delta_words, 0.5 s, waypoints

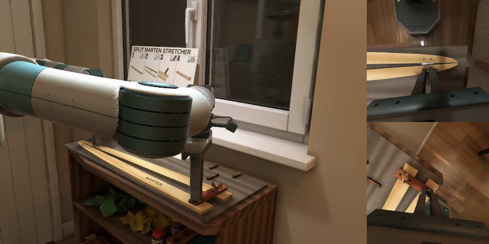R 41 402 773, 0 100 0, -31 0 -95, 12. L -348 412 1233, 0 100 0, -79 0 61, 12. Base. Camera 453, 0 25 97, 100 -1 0

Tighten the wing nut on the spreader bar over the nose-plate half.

R near 1 cw 66 close 12 L right 0 tipaway 0 close 12 B500500500
